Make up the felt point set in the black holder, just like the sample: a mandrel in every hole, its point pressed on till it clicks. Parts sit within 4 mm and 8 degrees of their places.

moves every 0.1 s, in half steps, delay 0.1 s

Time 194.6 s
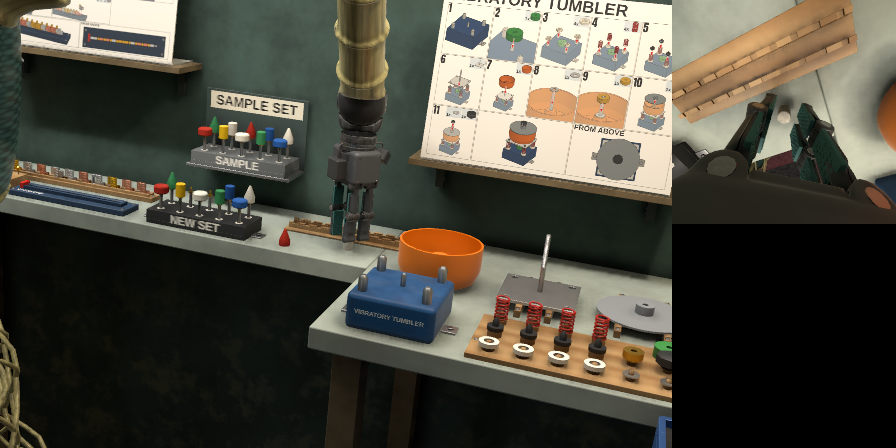C518 R515621627500600500552500414031e497475548

R501516503
hold
hold
R498498499500500500469
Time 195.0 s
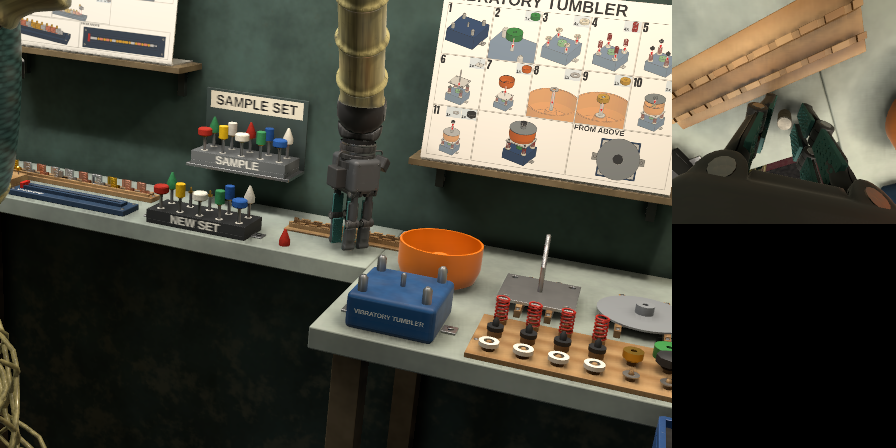C518 R516623627500600500552500414031e497476549

hold
R500500500
hold
R500496500
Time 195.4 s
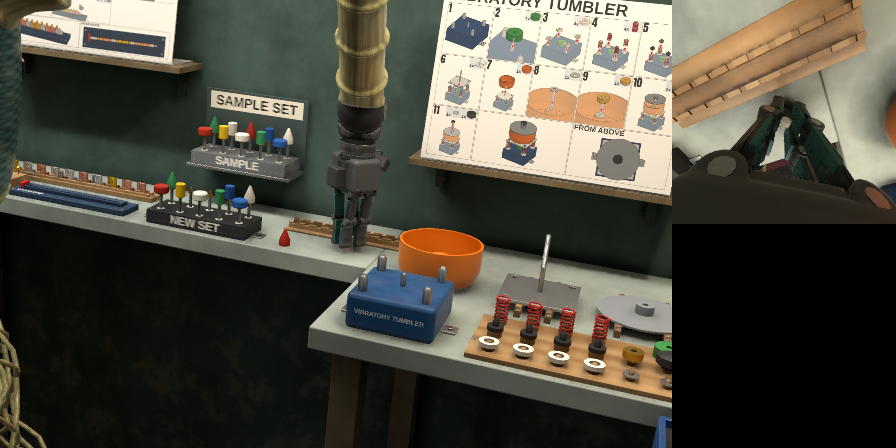C518 R516623627500600500552500414013e497476549

R500482500
R494464501e489474495
R476454508500494500500
R453450518498488499500
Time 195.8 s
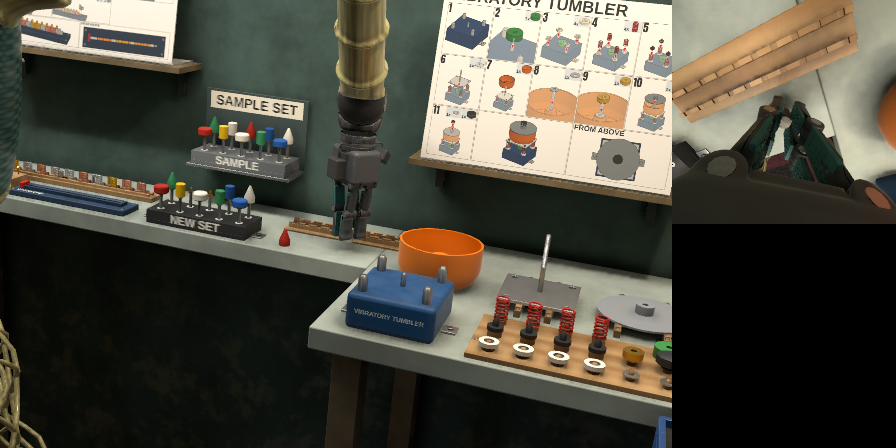C518 R514617628500600500553500415012e495471547

R433448524498482499500
R419448527500478500500
R415450529499478502500e474456514
R412452530499478502500e473458521
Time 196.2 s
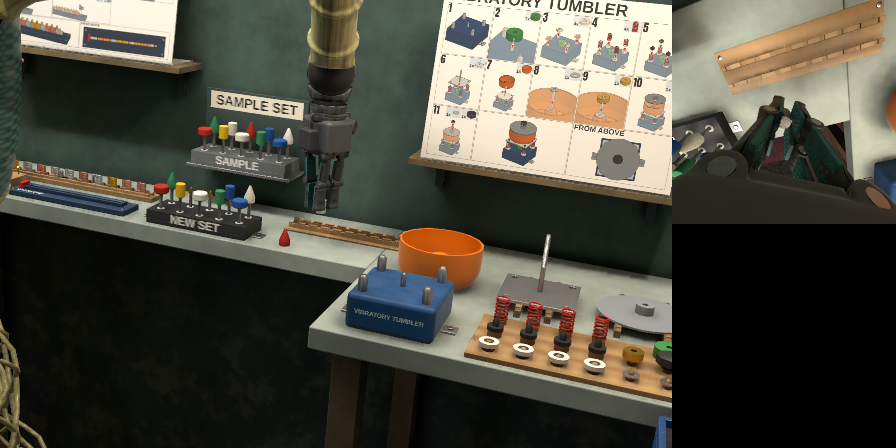C518 R497606633501600500565499424012e489461550

R411456531499476502500e474462519
R409462532501476503500e474468522
R404470532501474503500
R404478532500474500500
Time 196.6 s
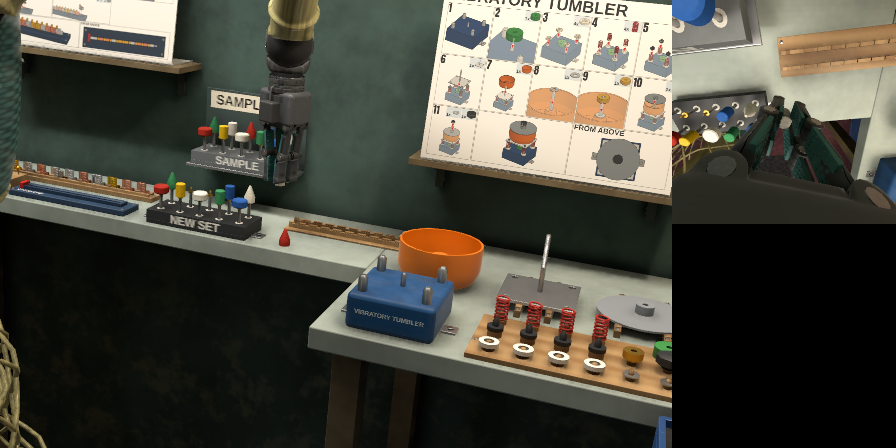C518 R478598640500600500578500437012e483454556

R403490533500474500500
R402496535499474502500e477490554
R402502535501474503500e474492559
R404506532502474501500
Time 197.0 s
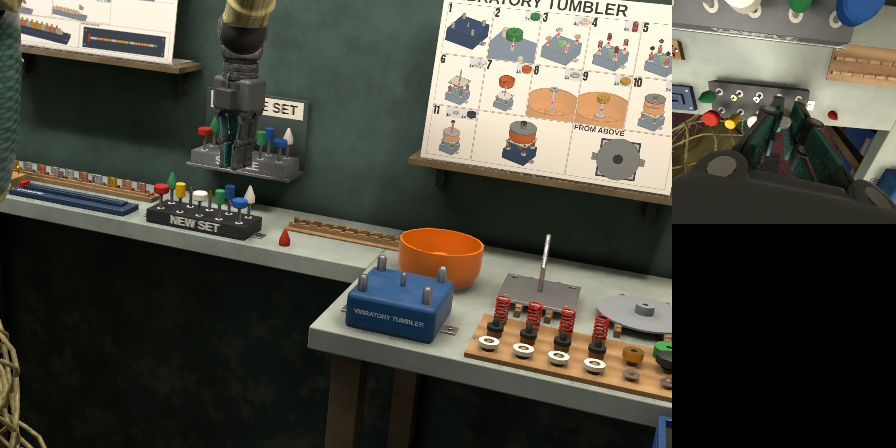C518 R456596647500600500589500454012e477451568

R414510528500476500500
R428516523500482500500
R457526515502488501500
R484536506e499518532
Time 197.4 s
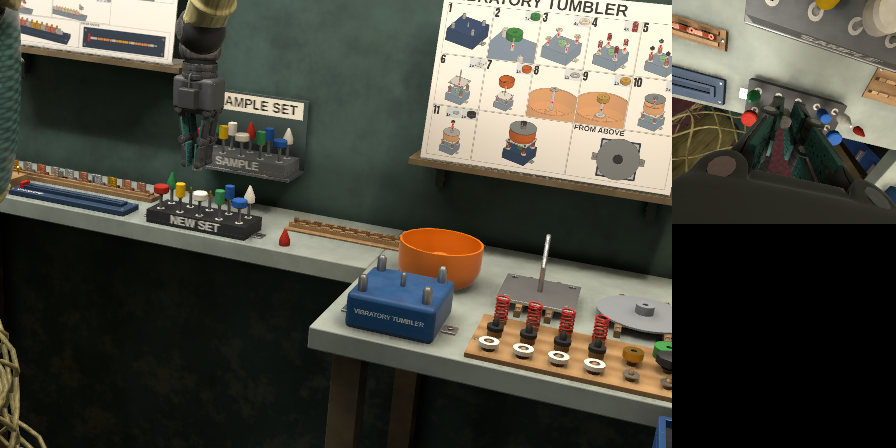C518 R441600652501600500594499467012e473452579

R497532501e499516523
R500522500e499510516
R500510500500500500500e500506507
hold
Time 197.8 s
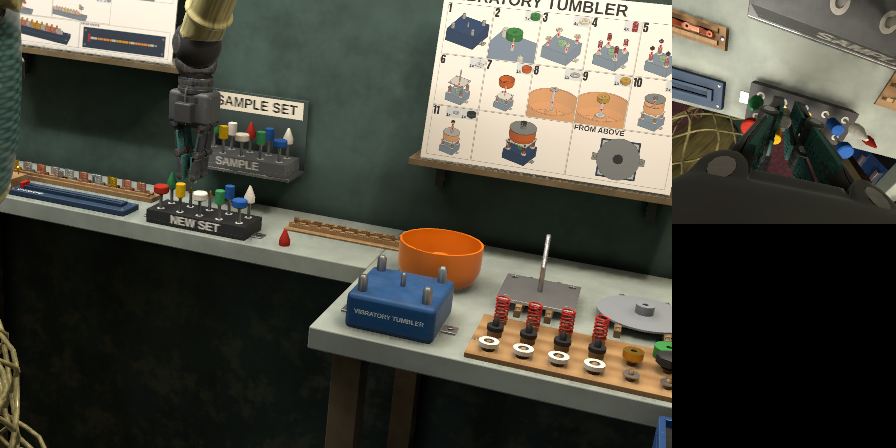C518 R441605652500600500594500467013e473454583

hold
hold
hold
hold
R497504501
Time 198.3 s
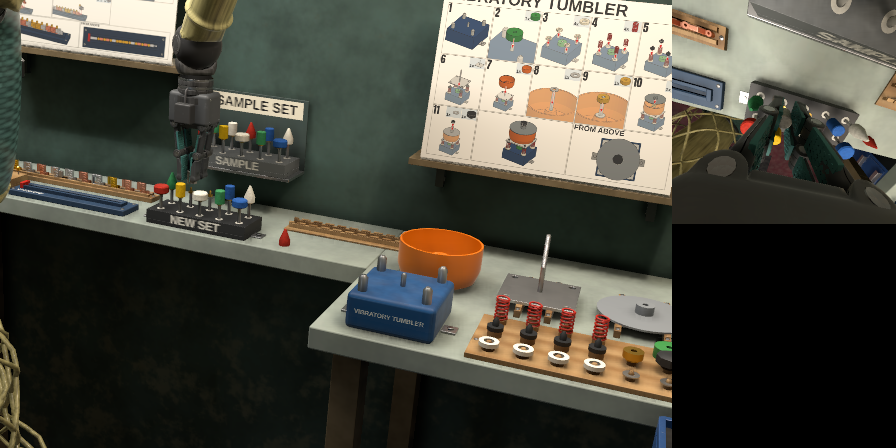C518 R441605652500600500594500467013e473454583

R499508502
R499510502
R499510502
R498510499
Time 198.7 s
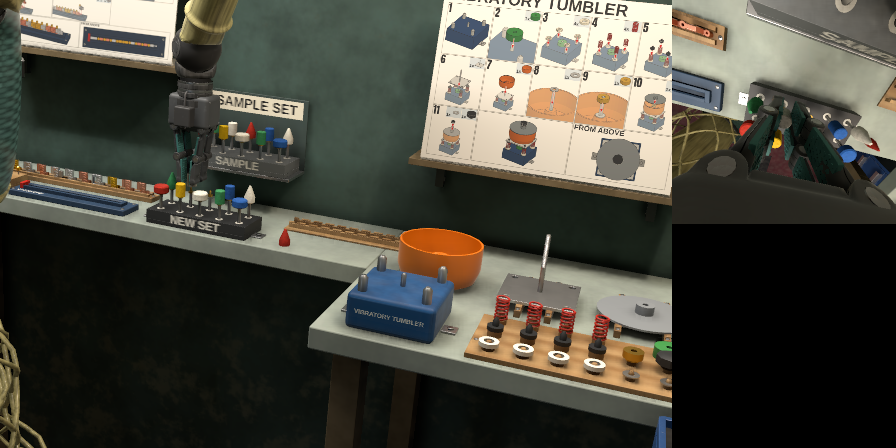C518 R441607652500600500594500467013e473456585

R500510500
R500510500
R500510500
hold
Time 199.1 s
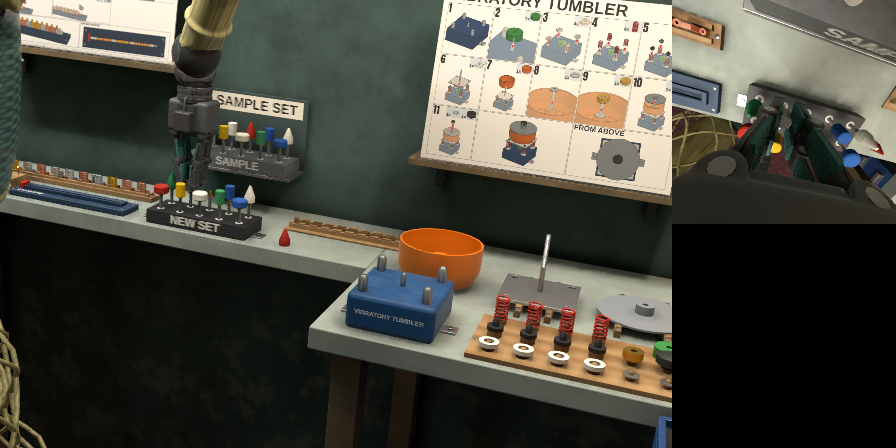C518 R441610652500600500594500467013e473457586

hold
R500502500500500500510
R500502500500500500507
R500502500
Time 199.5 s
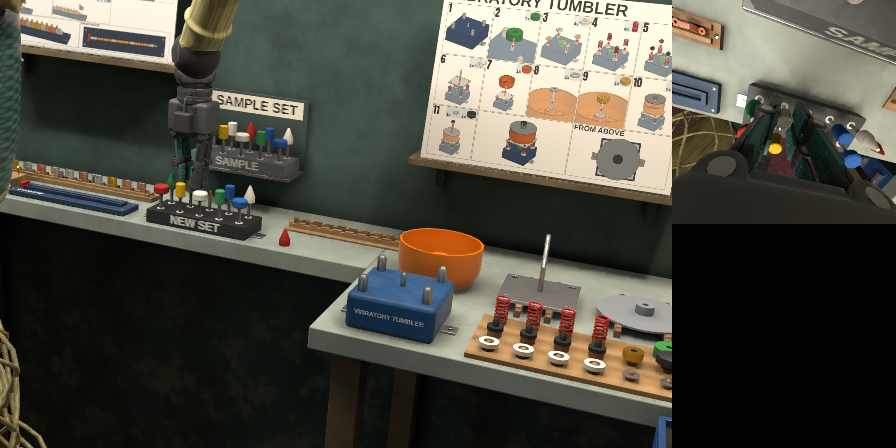C518 R441610652500600500594500467023e473457586

hold
R500496500
R500482500
R500468500e496480481
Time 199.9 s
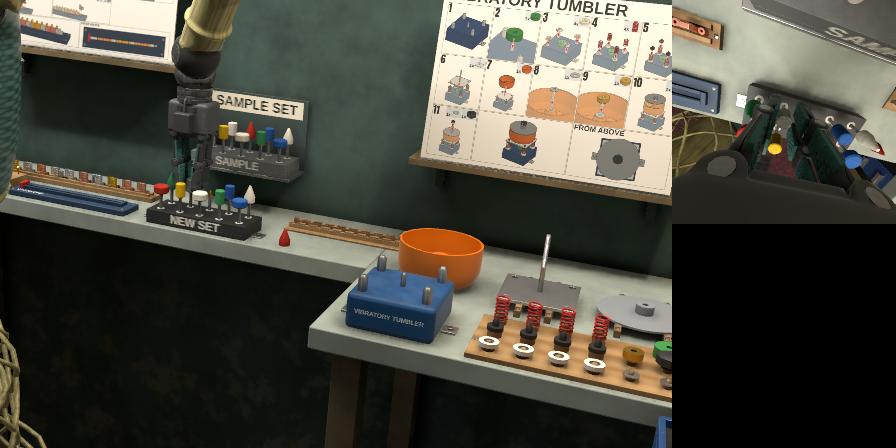C518 R441608652500600500594500467020e474456585

R501458498e496476473
R506458494e503480466
R530470483e514488455
R554484470500500500514e526498441
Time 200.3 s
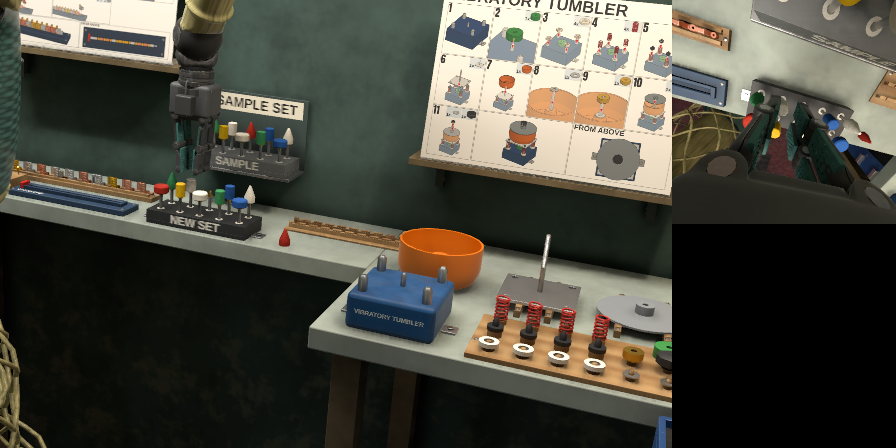C518 R443600650500600500594500467020e474452578

R577492457e535506425
R591494446e537508415
R596494445e537510412
R595498447e535516415
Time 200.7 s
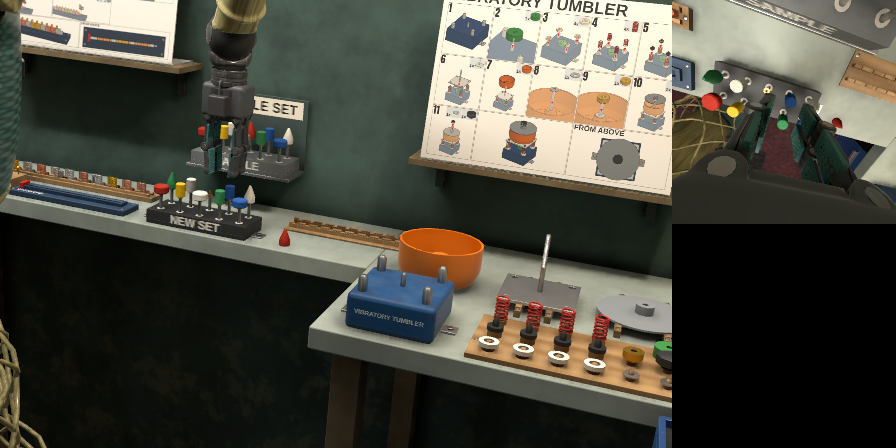C518 R462599640500600501594500467034e482454560

R593518447e533524429
R586538450e530534448
R573556459e529542473
R556564467e526542488
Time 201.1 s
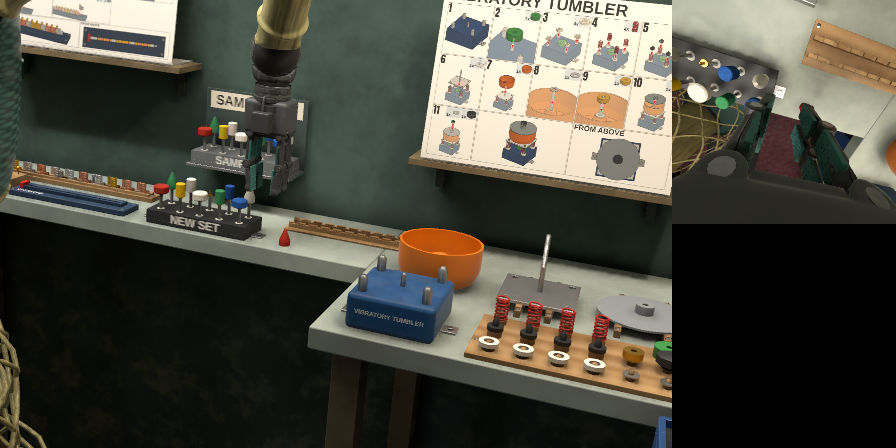C518 R481606630500600500594500467034e490461547

R537556479e519534500
R522540488e513524506
R509526494e507514507
R501520498e504510512
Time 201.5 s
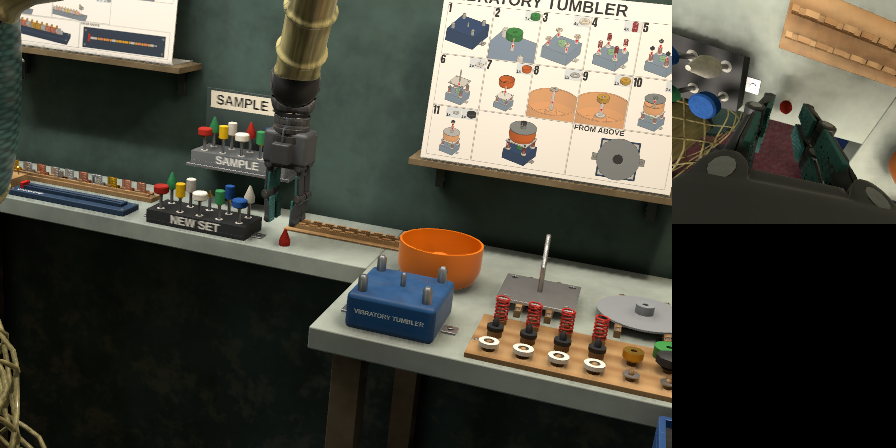C518 R487615626500600500594500467034e493467547

R500510500e500506512
hold
R500498500500500500500
hold
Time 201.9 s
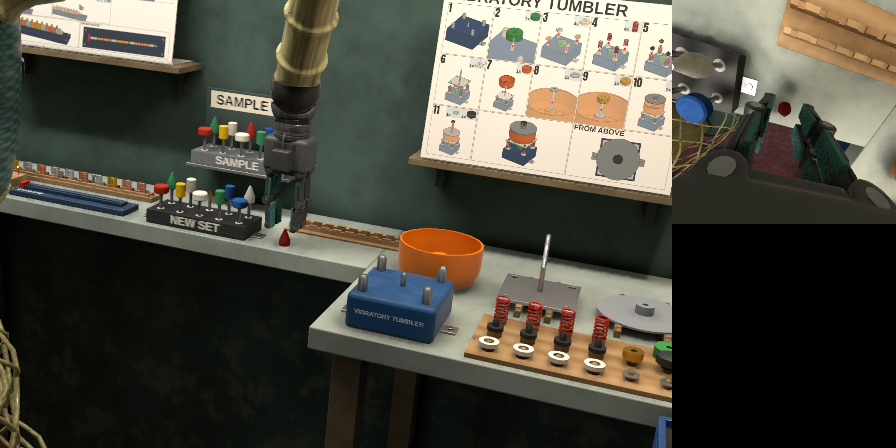C518 R487617626500600500594500467034e493468548

hold
R501514503
R501526503
R500530500
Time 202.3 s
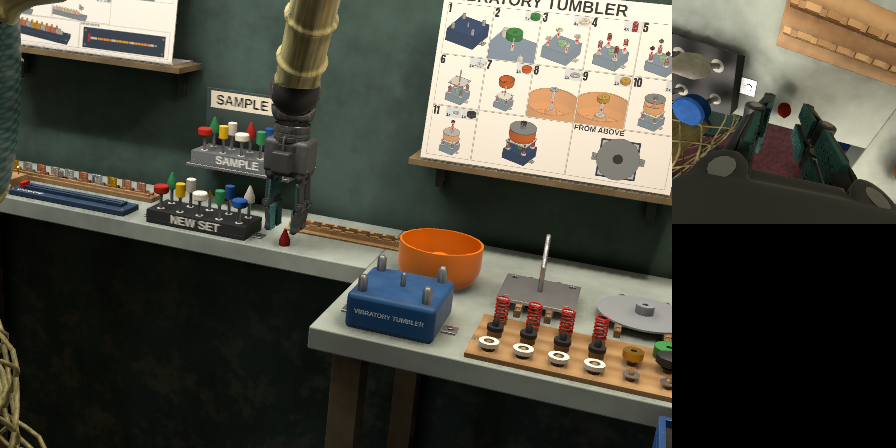C518 R487619626500600500594500467034e494470549

R500528500
R500522500
R498516499
R498508499
